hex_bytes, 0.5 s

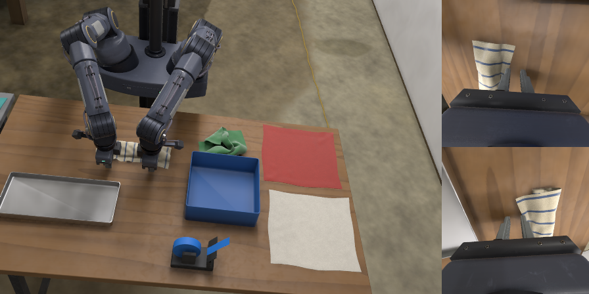R -227 1222 1039, 1 97 23, 3 -23 97, 22. L -84 1221 1036, 1 97 23, -3 23 -97, 20. Base. Camera 1248, 9 73 68, 99 -12 0

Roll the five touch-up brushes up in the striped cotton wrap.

80674878C9F37FD7FFA917FF8B878C607805804A8D800800800
